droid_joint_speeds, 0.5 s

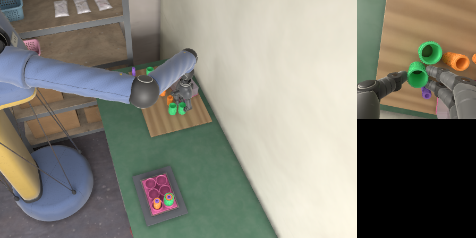R joints 85 34 -109 79 -68 0 39, 863 -267 931, 0 0 -100, -11 99 0, 33, tips 0 -28 176, 15 28 178, -15 28 178. Torso joints 896. Camera 335 -1280 2363, 26 53 -81, 92 -38 5

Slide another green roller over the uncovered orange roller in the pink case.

[0.16, 0.06, 0.01, 0.13, -0.11, 0.07, 0.06, 0.88, 0.000, 0.000, 0.000, 0.000, 0.000, 0.000, 0.000, -0.004, 0.001, -0.009]
